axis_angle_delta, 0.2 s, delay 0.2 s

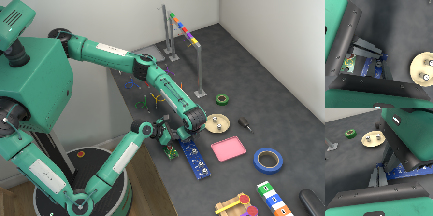R 655 44 27, 66 42 -62, 54 -84 0, 4. L 686 32 30, -22 25 -94, 72 69 1, 18. Camera 898 -802 1146, -24 65 -73, 97 24 -11

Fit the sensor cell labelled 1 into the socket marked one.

right position: 0.0 0.0 0.0; gripper: 0.0
left position: 0.0 0.1 -0.7; rotation: -0.65 -0.46 -0.61 0.2; gripper: 0.0
